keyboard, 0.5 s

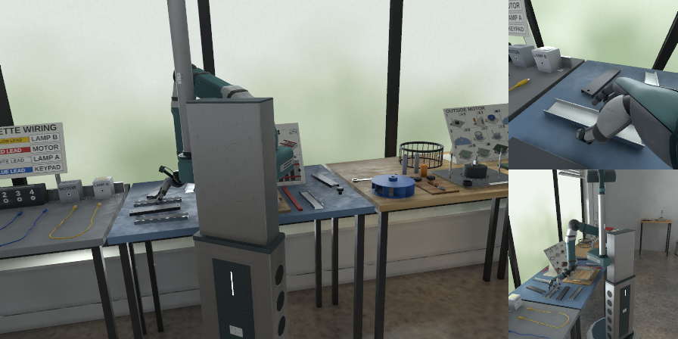R -444 549 1559, -63 77 -11, -17 0 98, 39, tips 15 10 124, 15 83 125, 6 44 74. Base. Camera 573, -2 27 96, 100 6 0

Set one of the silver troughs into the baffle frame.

> a1 f6
